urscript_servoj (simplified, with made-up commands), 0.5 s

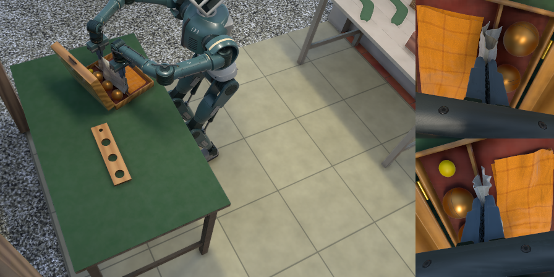R joints 89 36 -90 76 -91 89 -68, 554 -222 136, -1 0 -100, -95 -30 1, 2. L joints 90 4 -91 72 90 -88 -5, 493 -40 140, 0 0 -100, 96 29 0, 2. Torso joints 384. Base. Camera 869 1424 1748, -31 -47 -83, -89 46 8
right: servoj([1.5449, 0.6360, -1.5780, 1.3248, -1.5815, 1.5484, -1.1866])
right: rq_move(249)
left: servoj([1.5623, 0.0700, -1.5969, 1.2508, 1.5715, -1.5411, -0.0913])
left: rq_move(250)
set_torso([0.384])
set_base([0.000, 0.000, 0.0000])

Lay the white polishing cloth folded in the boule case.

right: servoj([1.4381, 0.8149, -1.6239, 1.6148, -1.6673, 1.4287, -1.0675])
right: rq_move(254)
left: servoj([1.4732, 0.0730, -1.6876, 1.4472, 1.4871, -1.4330, 0.1130])
left: rq_move(254)
